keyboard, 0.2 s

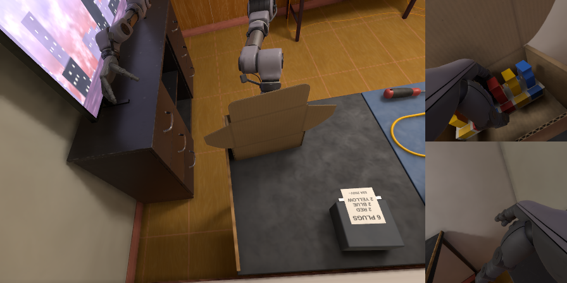R -448 516 605, 64 53 -55, -64 -3 -77, 96, tips 15 -12 123, 26 105 124, 5 106 125, -16 106 122, -40 102 103. L 39 640 430, -21 97 -8, -10 6 99, 45, tips 15 -16 124, 23 -76 126, 5 -75 125, -13 -74 122, -34 -73 109. Base. Camera 700, -17 83 53, 98 20 0

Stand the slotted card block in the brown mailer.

L> f19 x15
